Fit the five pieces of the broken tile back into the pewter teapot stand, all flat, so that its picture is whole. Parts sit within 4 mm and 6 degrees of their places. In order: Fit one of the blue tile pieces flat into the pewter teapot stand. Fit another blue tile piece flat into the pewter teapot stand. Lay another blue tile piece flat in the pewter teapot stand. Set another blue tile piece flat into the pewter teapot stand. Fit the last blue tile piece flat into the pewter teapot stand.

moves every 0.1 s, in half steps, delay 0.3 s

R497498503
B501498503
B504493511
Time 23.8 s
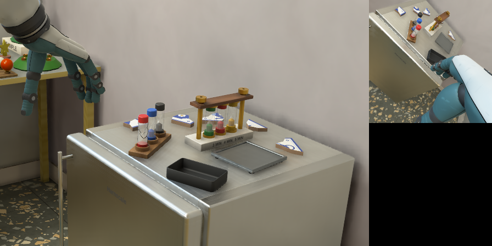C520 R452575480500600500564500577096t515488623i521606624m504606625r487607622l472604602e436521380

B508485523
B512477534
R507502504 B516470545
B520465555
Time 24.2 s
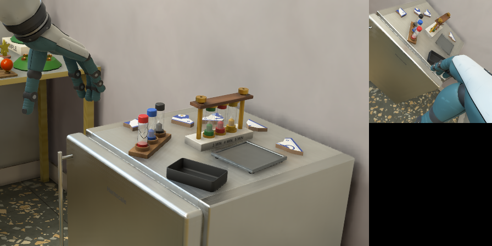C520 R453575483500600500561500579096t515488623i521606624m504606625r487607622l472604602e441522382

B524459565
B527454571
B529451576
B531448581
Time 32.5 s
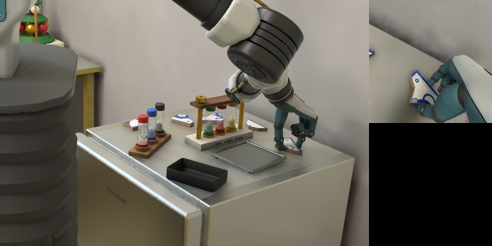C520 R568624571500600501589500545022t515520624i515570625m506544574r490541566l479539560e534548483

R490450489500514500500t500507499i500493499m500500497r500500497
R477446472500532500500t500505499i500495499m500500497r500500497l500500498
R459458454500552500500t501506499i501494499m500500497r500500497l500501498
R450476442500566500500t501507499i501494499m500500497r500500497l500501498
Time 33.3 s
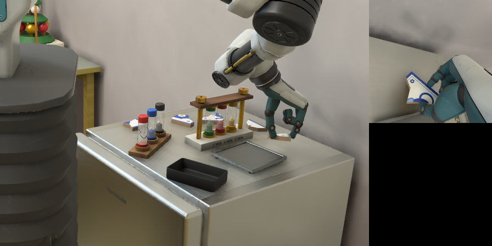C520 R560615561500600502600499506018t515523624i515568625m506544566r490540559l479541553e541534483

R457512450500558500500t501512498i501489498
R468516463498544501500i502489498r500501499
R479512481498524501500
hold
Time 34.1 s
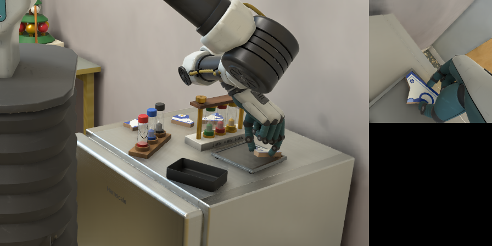C520 R549618547501600502588500453018t515523624i515567625m506545563r490543556l478542551e532551479

R497494495513502491500
R495492489522502486500
R492494488528502484500
R492496488527502486500
R493500490520502490500
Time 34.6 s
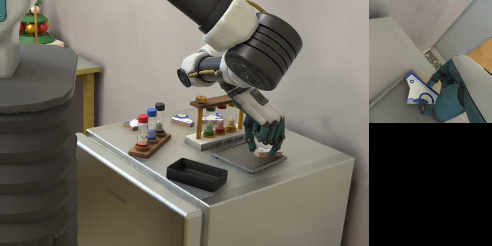C520 R549618546506599510588499452018t515523624i515567625m506545563r489543556l478542551e533548477

R496500496511500495500
hold
R496498502502500499500
R498496501
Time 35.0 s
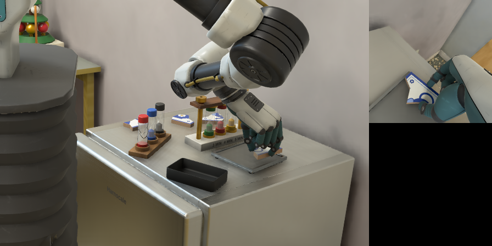C520 R548618545513596523587500451018t515523624i515567625m506545563r489543556l478542551e534546471

R498496501
hold
R499500503502500499500
R501504502504500496500
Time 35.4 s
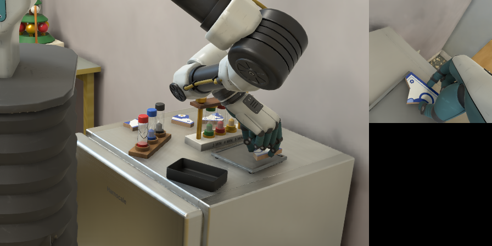C520 R548618545514596524587500451018t515523624i515567625m506545563r489543556l478542551e534546471

R503508501506500495500
R502510499
R500510500504500498500t502512498
R498510501
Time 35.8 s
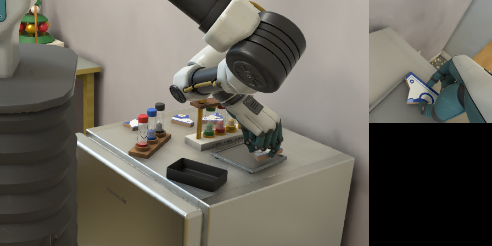C520 R549619545515595526587499451018t515523624i515567625m506545563r489543556l478542551e531549470

R498508501
R498504501
R498496501
hold
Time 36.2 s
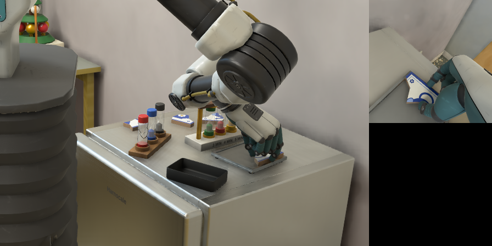C520 R549621545516595528587499451018t516523624i515567626m506545563r489543556l478542551e529552468

hold
hold
hold
hold
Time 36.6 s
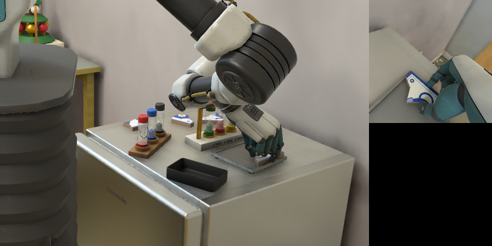C520 R549621545516595528587500451018t516523624i515567626m506545563r489543556l478542551e529552468

R496496502
R496496502497498504500
R495494503496496504500
R496498502
R496504500
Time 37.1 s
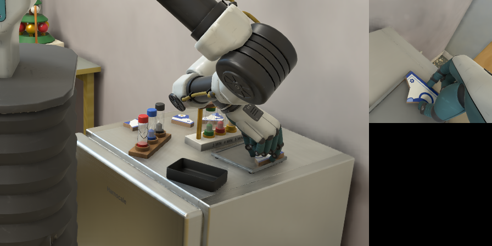C520 R549621545516595528587500451018t516523624i515567626m506545563r489543556l478542551e530551469

hold
R498496501
R498496501
hold
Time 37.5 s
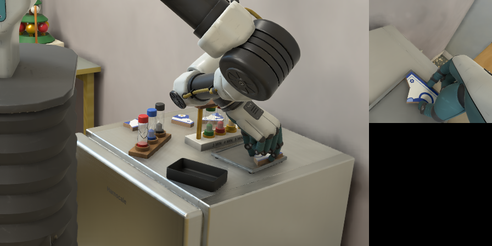C520 R548621545514596526588500452018t516523624i516567626m506545563r489543556l478542551e530551469

hold
hold
hold
Rt501506499i501494499
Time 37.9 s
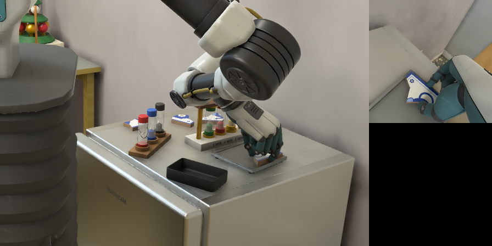C520 R548621545514596526588500452018t516523624i515567626m506545563r489543556l478542551e531550469

R498496501t499500500i500499500
Rt500498500i500502500
Rt500496500i500504500
Rt500493500i500509500m500499503r500499502l500499502
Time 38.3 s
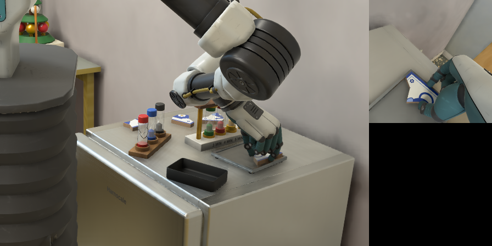C520 R548621545514596526588501452019t516523625i515568626m506545563r489543556l478542551e531550469

Rt500496500i500507500m500500506r501497503l500498504
Rm500500506r500498506l500499503
Rm500500506r500499504l501498503
Rm500499505l501498503
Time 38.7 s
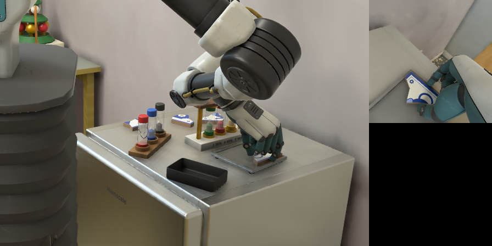C520 R548621545514596526588501452028t515517625i515575626m506544565r490542557l478541552e531550469

Rr500500502l501499503
Rm500500502r500500502
Rr500500502
Rr500500502l500500501
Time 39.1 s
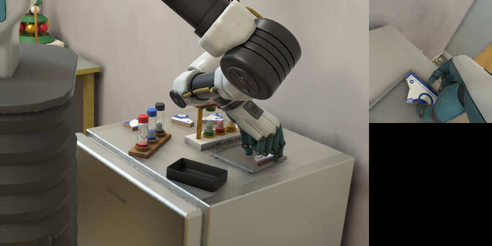C520 R548621545514596526588501452029t515517625i515577626m506543573r490540562l478538557e531550469

Rr500500502l500500501
hold
R499486503498500501500t500489500i500511500
R503466505496498502500t500486500i500515500
R509440522487492500500
R516420550473484500500
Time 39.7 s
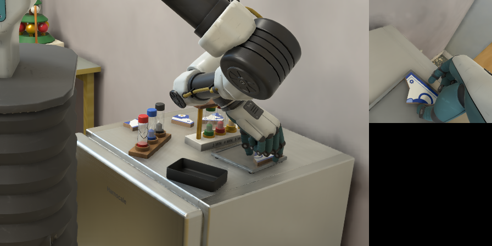C520 R548621545513596526588501452033t515514625i515579626m506544574r490540566l478539559e531549470

R523414571464478500500
R523422576465474498500
R521434568467474497500
R516436568468470494500
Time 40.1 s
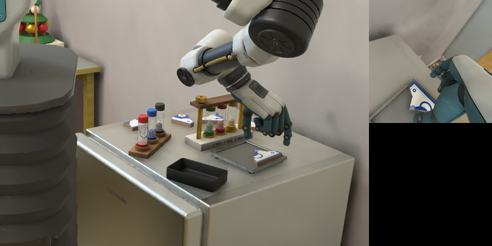C520 R552608552512598513592495461050t516503625i515591626m506544574r490540566l478539559e541533483

R516430575469464491500
R508426586471454488500
R498422593478446487500
R477424597487436488500
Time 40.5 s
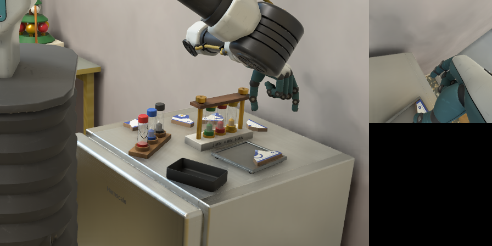C520 R556595565513599495597486481050t516503625i515591626m506544574r490540566l478539559e531551491

R456434590500432496500
R431456576510428506500
R411480559515430517500
R391508542514432527500
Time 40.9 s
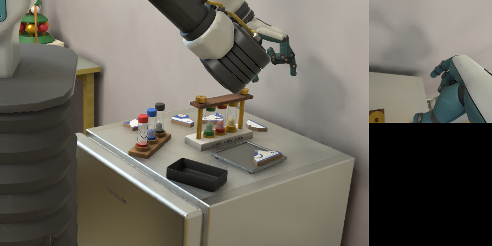C520 R553582583522597492596480521050t516503625i515591626m506544574r490540566l478539559e523558502

R382530533506438530500
R378552528498442528500
R384566528489448519500
R395574527483456506500
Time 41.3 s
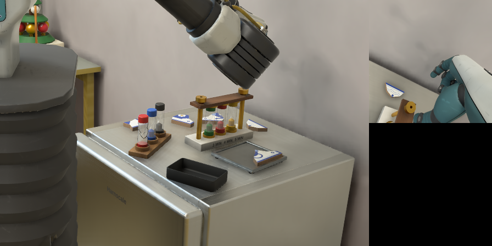C520 R535581593509599506580489559050t516503625i515591626m506544574r490540566l478539559e527555498

R407576529478462493500
R418580533473464478500
R428584539471464461500
R439584542472466449500
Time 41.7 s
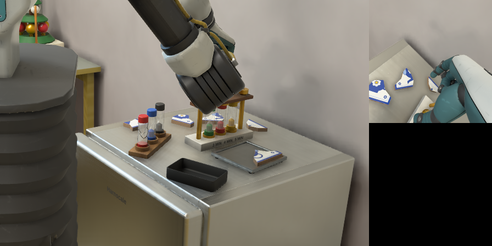C520 R515595598502600498559501580050t516503625i515591626m506544574r490540566l478539559e506572502

R448580544476468443500
R464566539484472450500
R478556527491478464500
R491536513496488479500
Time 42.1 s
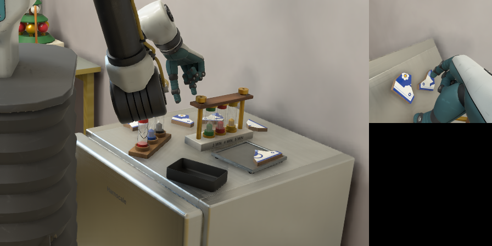C520 R504611605532593483541502591050t516503625i515591626m506544574r490540566l478539559e476581513

R497518504
hold
hold
hold
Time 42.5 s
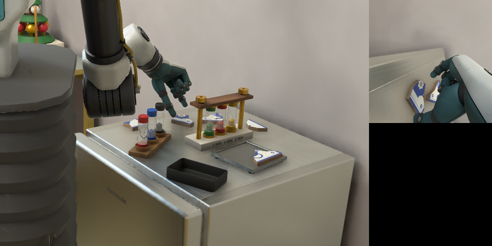C520 R501619609549585483532501595050t516503625i515591626m506544574r490540566l478539559e468581515

hold
hold
R503496496
R502494495
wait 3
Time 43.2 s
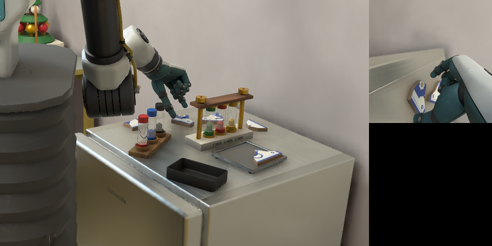C520 R502619609549585483532500595050t516503625i515591626m506544574r490540566l478539559e469581515

R500504500t500504500i500497500
R498512501502500499500
R500520500t500504500i500497500
R497520499t500504500i500497500
R499518498t499504500i499497500
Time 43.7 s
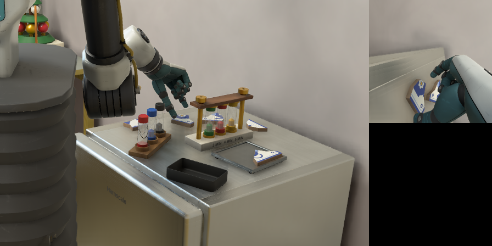C520 R502620609549585483532500595048t516504625i515590626m506544574r490540566l478539559e469581515

R499512498i500497500
R499506498t500503500i500497500
Rt500503500i500497500
Ri500497500
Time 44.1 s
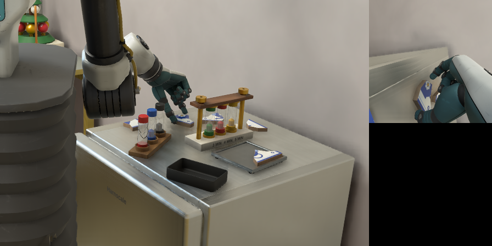C520 R502624609550585484532500595041t515509625i515586626m506544574r490540566l478539559e468581514

Rt501503500i500496500
Rt501503500i500496500
Rt501503500i500496500
Rt501504500i500495500
Rt501498500i501495500
Ri501494500
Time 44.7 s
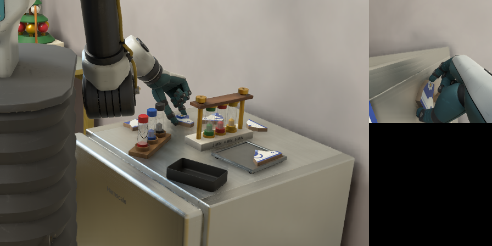C520 R502625609550585484532500595033t514514624i515579626m506544574r490540566l478539559e468581514

R499490498t501503500i501496500
R499474498t501509499i501492498m500500498r500501498l501501499
R499442494501502502500t501514499i501489498m500500497r500500497l501501497
R503408487501506502500i501489498m500500497r500500497
R510384475502512504500t500513498i501488498m500500497r500500497l501500497
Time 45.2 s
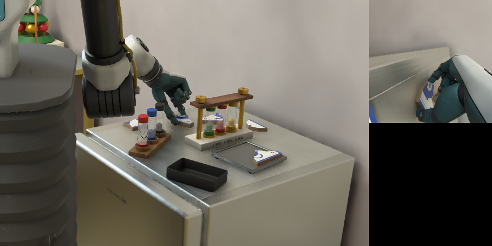C520 R502623609549585484532500595032t515513624i515576626m506544573r490540565l479539559e468581514

R520374461500516504500i501487498m500500497r500500497
R533378445500520504500m500500497r500500497l500500498
R548388431499520503500
R559408418499522503500m500500497r500501497l500501498
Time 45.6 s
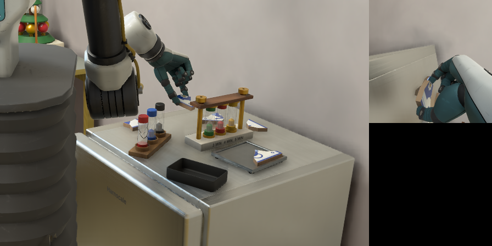C520 R504605605546587482538500593030t515515624i515576625m506544569r490540561l479539555e471581514

R569430407496520502500
R575458395495518498500m500500497r500501498l500501498
R576486390496514496500
R574516389495510494500
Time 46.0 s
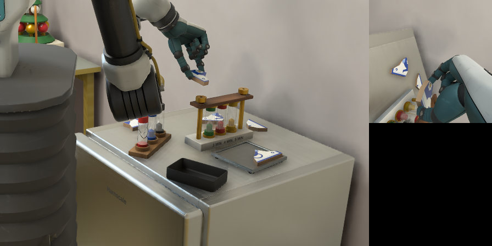C520 R514587591541588476549501587030t515515624i515576625m506544566r490541558l479540553e485579510

R566542390495508494500m500501498r500501499l500501499
R553564397495504494500
R541582405496502493500
R530592413497498495500r499501499
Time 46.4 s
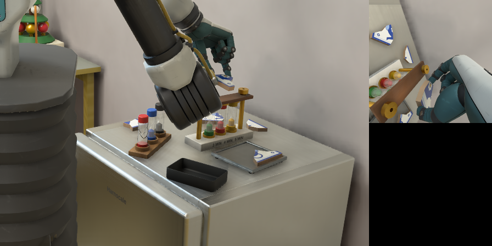C520 R528589570542586470555502583031t515515624i515576625m506544563r490542557l478541551e512571490

R523598421499498494500
R515588436
R510572453
R505542475
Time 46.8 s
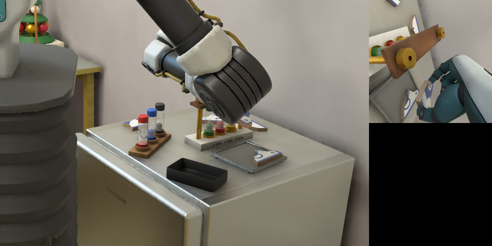C520 R535606553546583469555501583031t515515624i515576625m506545562r490543556l478542551e522561470

R502518490
hold
hold
hold
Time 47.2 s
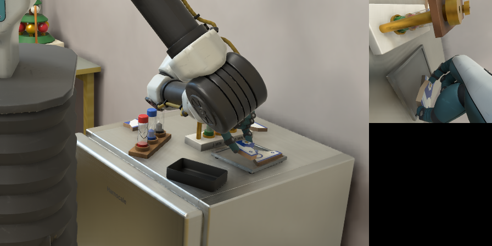C520 R537616547546583469555500583031t515515624i515576625m506545562r490543556l478542551e518562464

hold
hold
R497496504
R496498504
R496498504
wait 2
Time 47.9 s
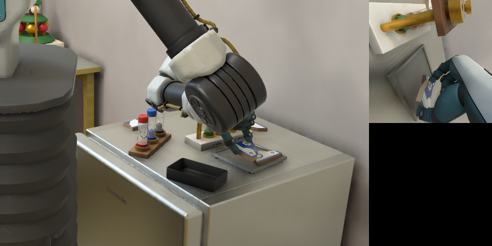C520 R537616547546583469555500583031t515515624i515576625m506545562r490543556l478542551e518563464

hold
R498500501498500496500
R497504504492500488500
R497510504489502483500
R495512503487500484500
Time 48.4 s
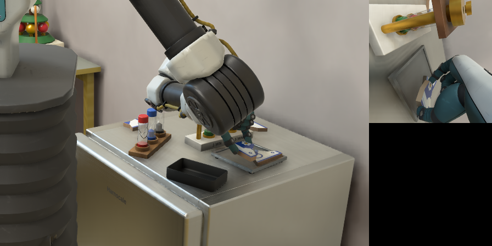C520 R537617547547583469555500583031t515515624i515576625m506545562r490543556l478542551e517564464

R496512502493500490500
R496510502
R498508501
R500506500
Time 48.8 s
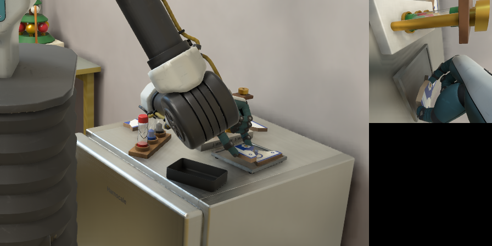C520 R537619547554576463556501583031t515515624i515576625m506545562r490543556l478542551e508571466

R503504501
R503502501
R500502500
R498506501
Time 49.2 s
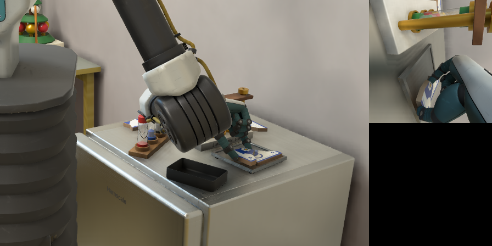C520 R537621547554576463556501583031t515515624i515576625m506545562r490543556l478542551e506572466

R497508499
hold
hold
R498496501
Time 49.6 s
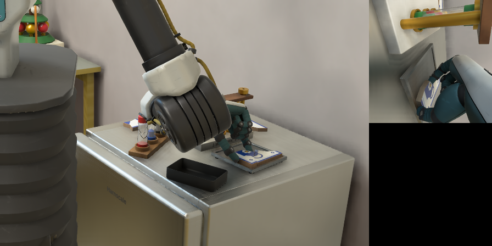C520 R537622547554576463556501583031t515515624i515576625m506545562r490543556l478542551e506572466

hold
hold
hold
hold
hold
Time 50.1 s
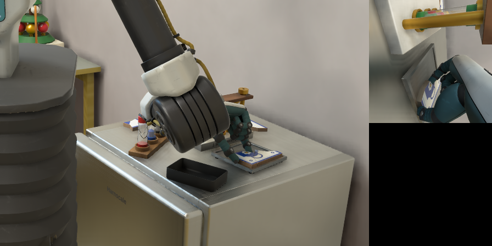C520 R537622547554576463556501583031t514515624i515576625m506545562r490543556l478542551e506572466

Rt501508499i501492499
R497496499t500501500i500499500
Rt500498500i500502500
Rt500496500i500504500
Rt500495500i500506500m500499502r500499501l500499501
Rt500497500m500499506r501497503
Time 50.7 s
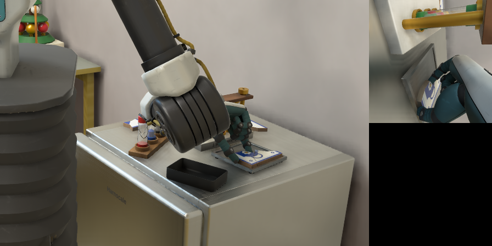C520 R537622547554576463556501583032t514514624i515577625m506545562r490543556l478542551e506572466

Rt501499500m500498507r500498506l501498505
R500486500t501501500m500499507r500499504l501499504
R503466501499502503500m500500506r500500503l501498504
R516454505502512513500r500500502l500499504
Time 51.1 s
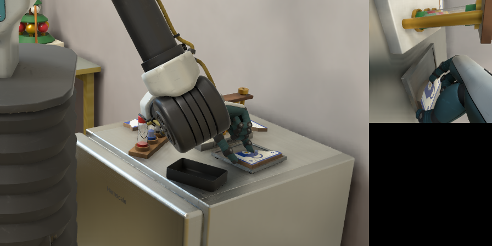C520 R537622547554576463556501583039t514510624i515583625m506544566r490540558l478541552e506572466

R536458513506526526500r500500502
R555470524512538537500r500500502l501500502
R565484535515550539500r500500502
R570490545520558539500m500500501r500500502
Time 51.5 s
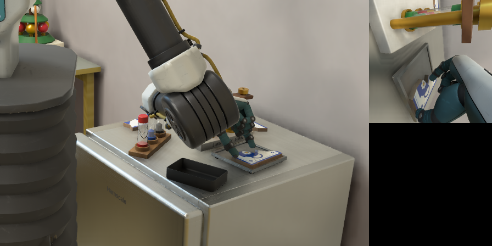C520 R539617547548579462559503581038t515510624i515583625m506543573r490540563l478539558e517565469

R568496555523564536500r500500502
R569496566526564529500
R567500574530566523500
R562502583531566518500l500500501
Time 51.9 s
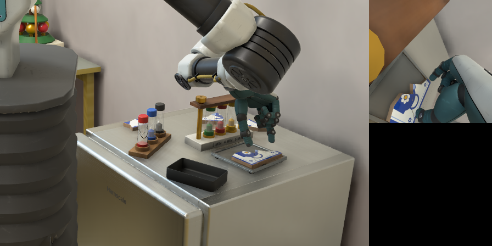C520 R550615554514591461580513559038t515510624i515583625m506543574r490540565l479539559e536543482

R554504589531564509500
R542504595528558502500
R525504602521548494500
R510502607515538490500
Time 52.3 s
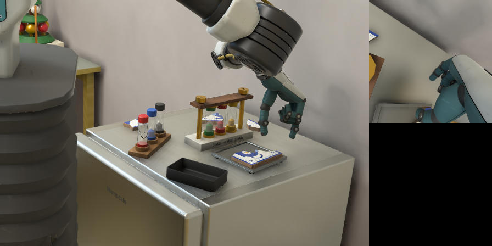C520 R562615569486597479596519522038t515510624i515583625m506543574r490540566l479539560e530552496

R476500607503514483500
R442496603491484478500
R415494584481456476500
R411494554478442478500
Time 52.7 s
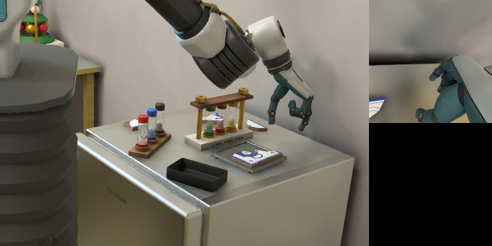C520 R568616589485599497599515495038t515511624i515583625m506543574r490540566l479539560e513559520

R427504528482448482500
R449514515490460489500
R473514509496478496500
R487508502
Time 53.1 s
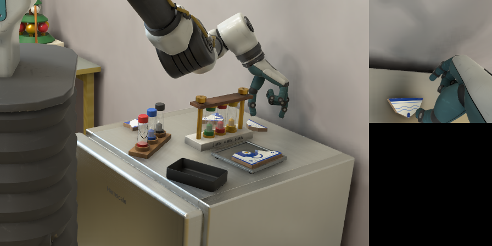C520 R554616603501599484598502520038t515511624i515583625m506543574r490540566l479539560e499564529

hold
hold
hold
hold
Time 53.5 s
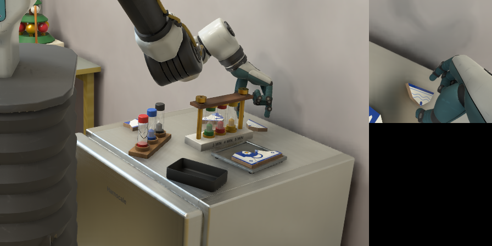C520 R550619605507598481594500533038t515511624i515583625m506543574r490540566l479539560e497565529

hold
R500496496
R502494495
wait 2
R496496497
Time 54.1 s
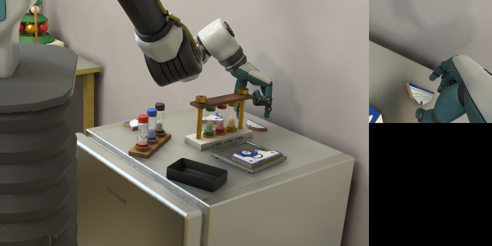C520 R550619605507598481594500533038t515511624i515583625m506543574r490540566l479539560e497566528

hold
Rt500505500i500495500
R497500499
R497504499t500505500i500495500
R496508500502500499500t500504500i500495500
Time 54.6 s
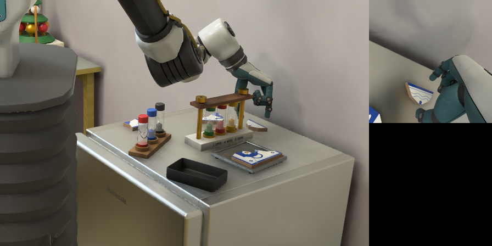C520 R550619604507598481594500533036t515512624i515582625m506543574r490540566l479539560e497566528

R496510500i500495500
R497512499t500503500i500495500
R498514496t500503500i500495500
R498514496t500504500i500495500
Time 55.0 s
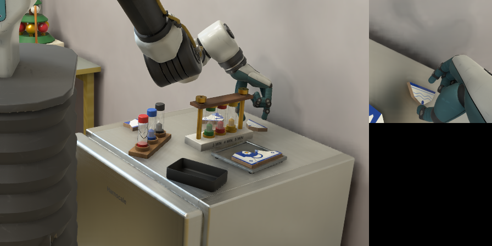C520 R549621605507598481594500533027t515517624i515575625m506543574r490540566l479539560e496566528

R496512497t500504500i500495500
R497506499t500504500i500495500
Rt500504500i500495500
Rt500504500i500494500
